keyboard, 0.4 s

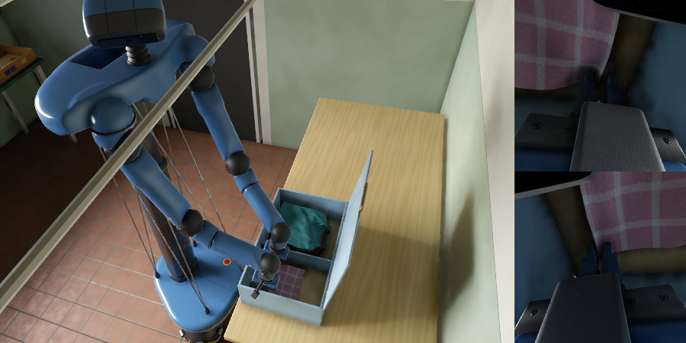R -72 1433 791, -16 98 11, 93 19 -33, 10. L -32 1435 911, -19 98 6, -93 -19 32, 18. Base. Camera 1469, -5 70 71, 100 7 0

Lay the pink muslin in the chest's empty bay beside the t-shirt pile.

R> a4 r3 w2 i1 j2 z8 L> a4 r2 w2 i1 j2
